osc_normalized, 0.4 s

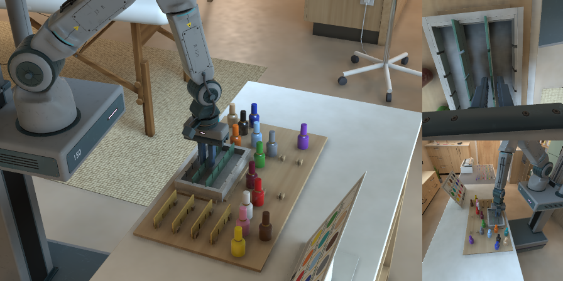R 437 139 49, 0 0 -100, -100 10 0, 14. Base. Camera 897 -1148 1043, -27 78 -56, 95 31 -3

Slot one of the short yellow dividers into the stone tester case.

[-0.023, -0.087, 0.206, 0.000, 0.000, 0.000, 0.74, 0.000, 0.000, 0.000]
